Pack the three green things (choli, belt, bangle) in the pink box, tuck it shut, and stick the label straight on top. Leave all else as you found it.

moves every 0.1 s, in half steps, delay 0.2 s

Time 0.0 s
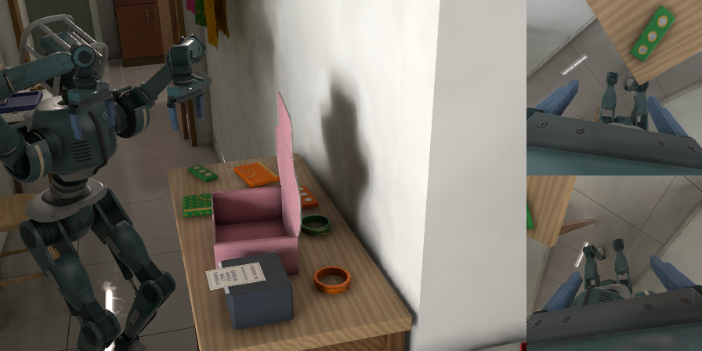C526 R373654651500600499444500417110e306618622 L428671708500600500444500417110e427629783

hold
R500496500 L500496500
R500488500e500488500 L500488500e500488500
R500476500e500474500 L500476500e500474500
R500464500e500462500 L500464500e500462500
R500454500e500458500 L500454500e500458500
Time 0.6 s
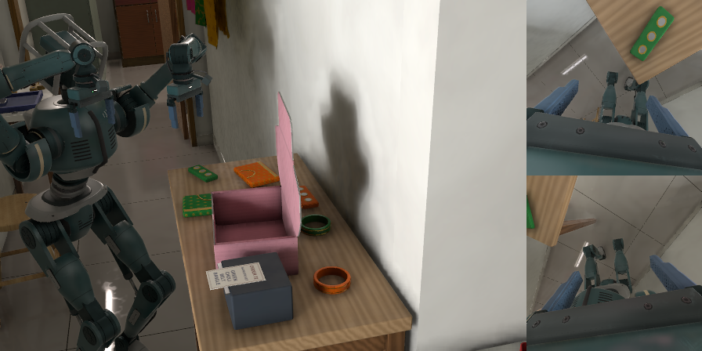C526 R373652651500600499443500417110e306617622 L428669708500600500444500417110e427628783

R500448500e501456502 L500448500e499456498
R500454500e502458501 L500454500e498458499
R500456500e500458500 L500456500e500458500
R500458500e500458500 L500458500e500458500
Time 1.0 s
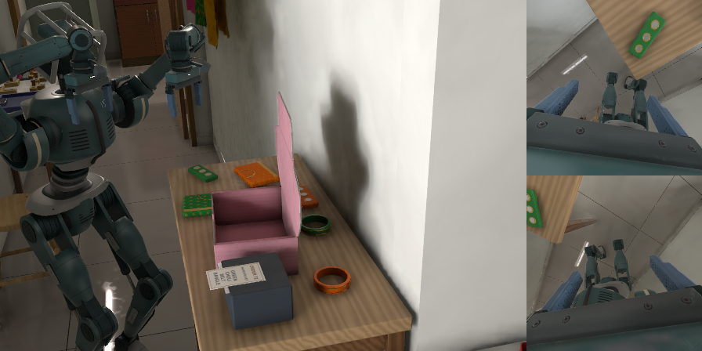C526 R373642651500600499443500418110e306608622 L428658708500600499444500417110e427620783

R500458500e500458500 L500458500e500458500
R500460500e500458500 L500460500e500458500
R500458500e500458500 L500460500e500458500
R500460500e500458500 L500460500e500460500
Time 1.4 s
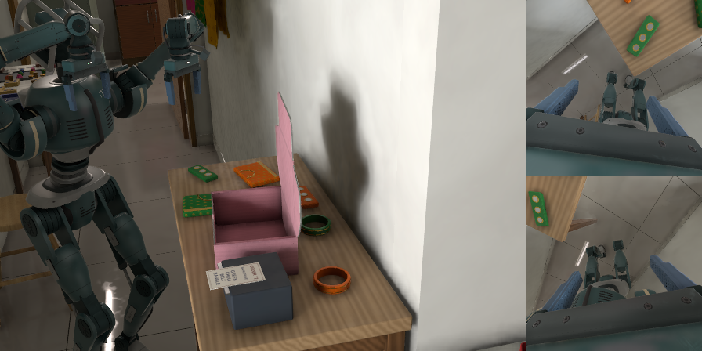C526 R373632651500600499443500417110e306599622 L428649708500600499444500417110e427610783

R500460500e500460500 L500460500e500460500
R500462500e500460500 L500462500e500460500
R500462500e500460500 L500462500e500460500
R500460500e500460500 L500460500e500460500
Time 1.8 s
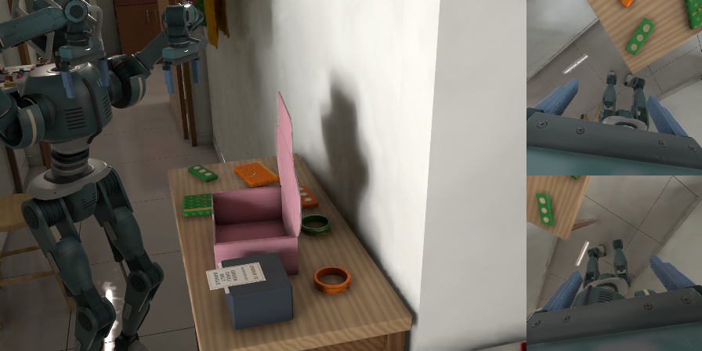C526 R373623651500600499444500417110e306590622 L428640708500600500444500417110e427601783

R500460500e500460500 L500460500e500460500
R500464500e501460498 L500464500e502462501
R500474500e499462496 L500472500e504462501
R500484500e499476498 L500484500e501476502
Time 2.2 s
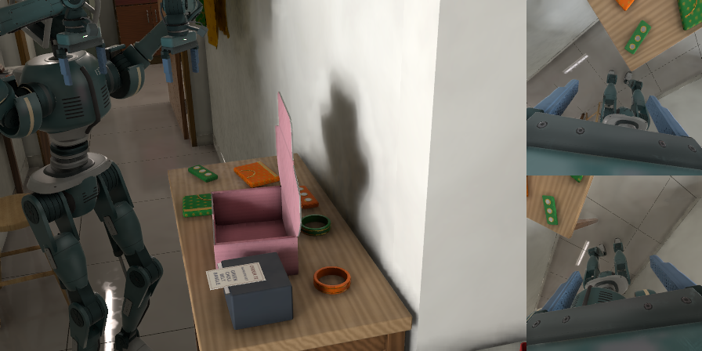C526 R373615651500600499444500417110e306581622 L428631708500600500444500417110e427592783

hold
hold
hold
hold
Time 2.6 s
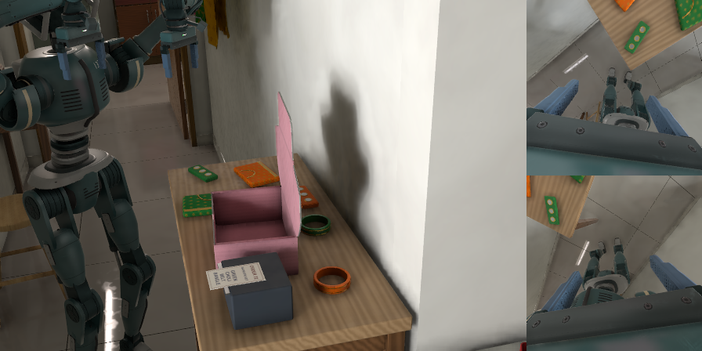C526 R373612651500600499444500417110e306576622 L428629708500600500444500417110e427587783

hold
B500499500
B502497501
B505494502
B508490504
B511486505
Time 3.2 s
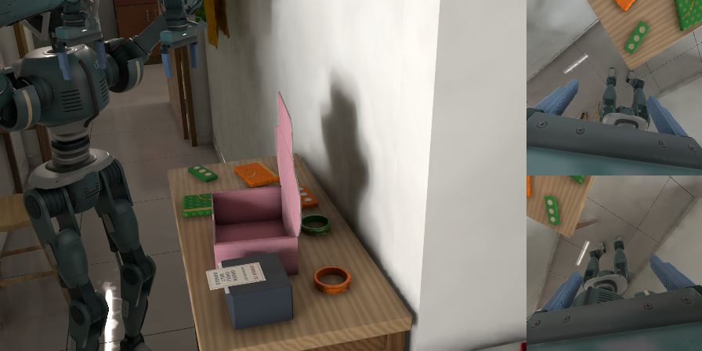C526 R373612651500600499444500417110e306576621 L428629708500600499444500417110e427587782

B513483506
B516480507
B518477509
B520474510
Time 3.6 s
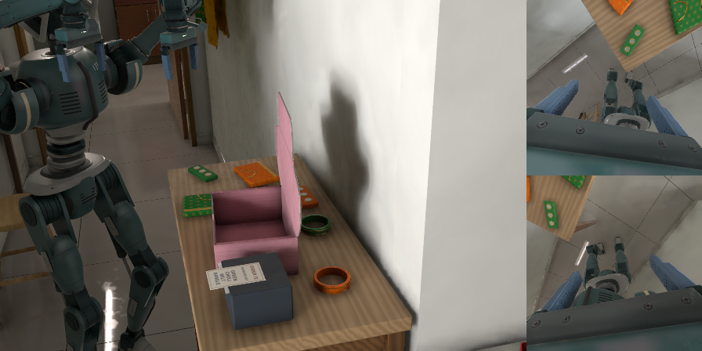C526 R375612644500600499445500417110e308576614 L429629702500600499445500417110e427587777

B522471510
B524469511
B526467512
B527465513
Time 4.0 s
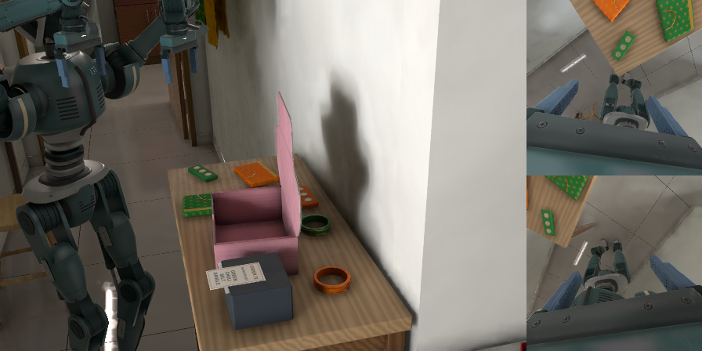C526 R378612632500600499447499415110e312576600 L430629691500600499447500415110e426587766

B528464513
B529463514
B530463514
B530462514
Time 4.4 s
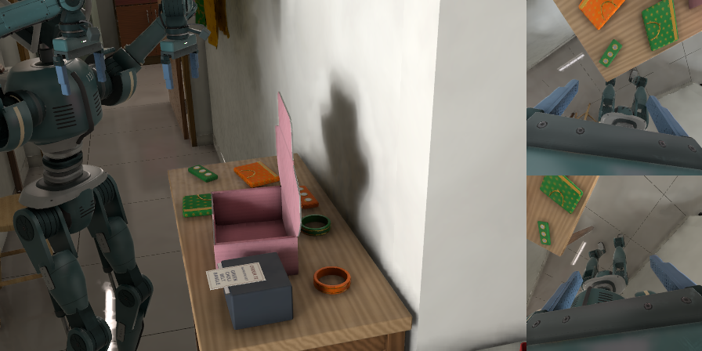C526 R383612614500600499450500413110e318576580 L433629676500600499450500413110e426587750

B530462514
B529462514
B529462514
B528463513
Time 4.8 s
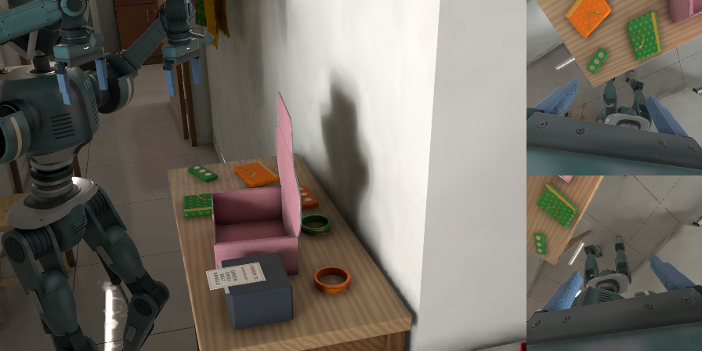C526 R389612596500600499454500411110e326576559 L437629660500600500454500411110e427587734

B528465513
B526467512
B525468512
B523470511
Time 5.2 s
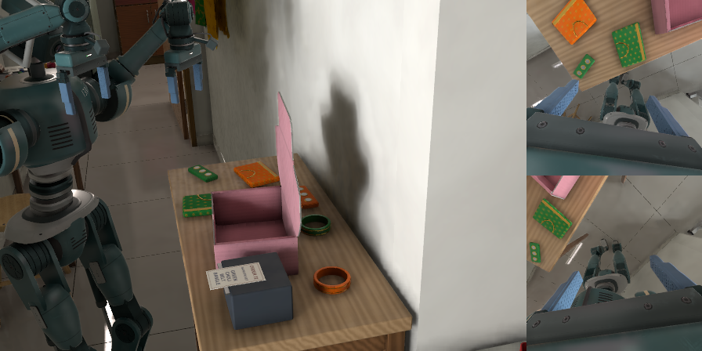C526 R396612578500600499458500409110e334576539 L441629644500600500458500409110e428587717

B521473510
B519476509
B517478508
B514481507
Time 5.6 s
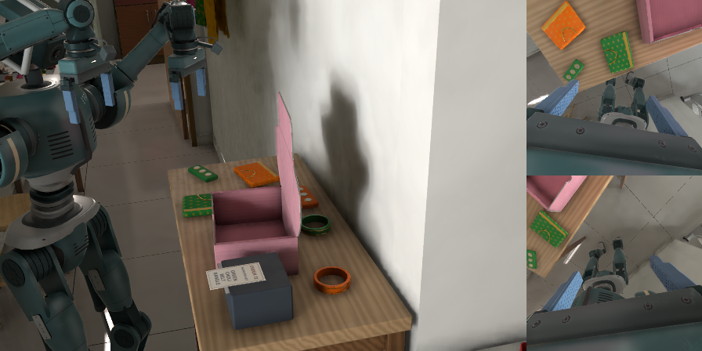C526 R402612564500600500461500408110e342576522 L445629631500600500461500408110e429587704

B512485505
B509489504
B506492503
B503495502
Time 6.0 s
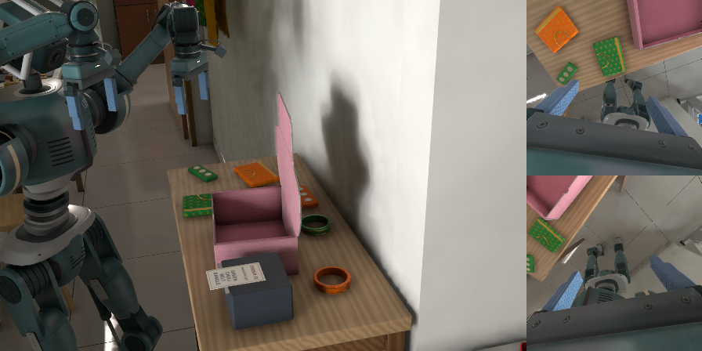C526 R406612555500600500463500407110e347576512 L447629623500600500463500407110e430587696

hold
hold
hold
hold
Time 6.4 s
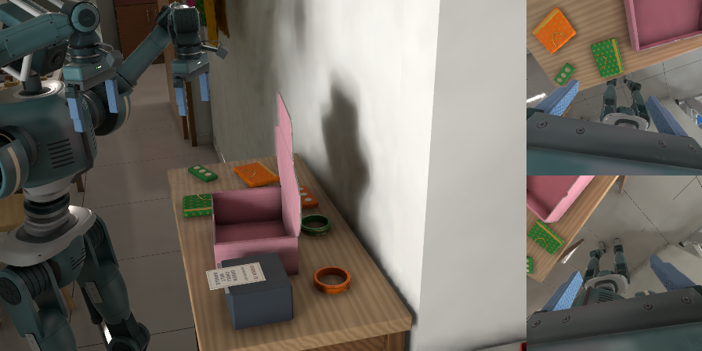C526 R407612553500600500464500407110e348576509 L448629621500600500464500407110e430587693

hold
R518534532500494500500 L495528524501506502465
R537568565500486500500 L491556552501510502500
R547582582500484500500e565494534 L492568564501512504500
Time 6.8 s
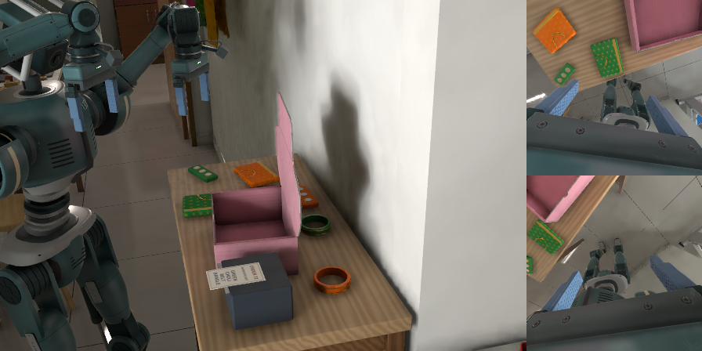C526 R407612553500600499464500407110e348576510 L448629621500600500464500407110e430587694

R547582580500484500500e567496540 L492566562503512505500
R542582577500484500500e572502546 L490564557503512503500
R543582575500484500500e575508549 L488564557503514503500
R546580578501484498500e577512551 L489564559503514505500
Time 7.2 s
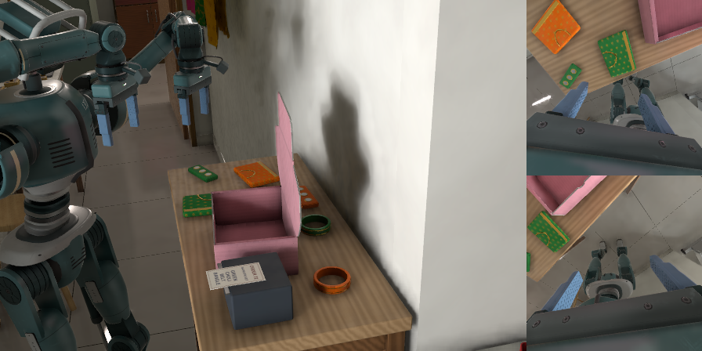C526 R416628569500600499474499403110e361575516 L446642633498600501456500410077e430597705

R546582580502484499500e576518555 L490564562503512505500
R544582577502484501500e574526561 L491564560503512505500
R545580575500484500500e573532565 L490564557503512503500
R547580576501484498500e570538568 L490564557503512503500
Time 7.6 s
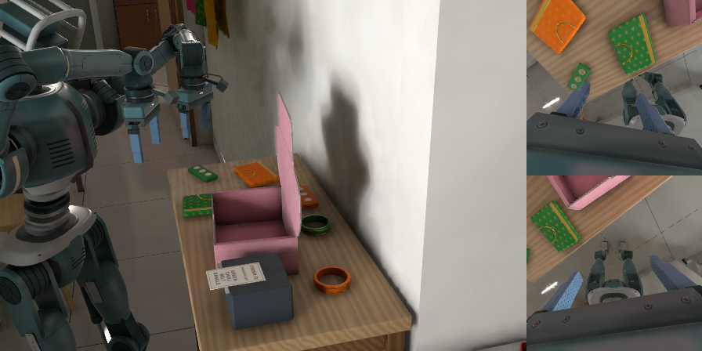C526 R425646586500600499486499401110e378578528 L444656646496600503448500415075e427608717

R546582578501486498500e567546571 L491564560503512505500
R546582578501486498500e562554574 L491564560501512504500
R547582576501484498500e555560574 L489564559501512502500
R548582572501484498500e551566575 L490564557503514503500
